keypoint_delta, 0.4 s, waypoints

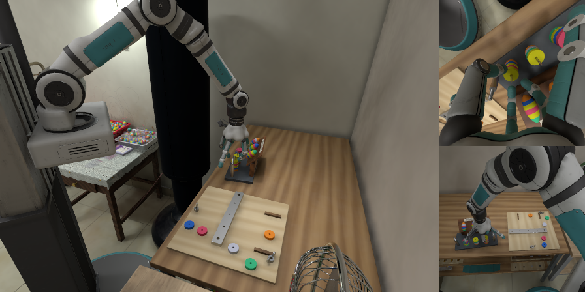R 70 525 917, 0 100 0, 97 0 -25, 37, tips 0 -26 146, 110 -36 132, 15 22 146, -16 22 146, -110 -36 132. Camera 612, 0 46 89, 100 -1 0

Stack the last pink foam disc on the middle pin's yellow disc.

R487453459490500495506501506t500496501i503500498m503502501r498503500l497500498
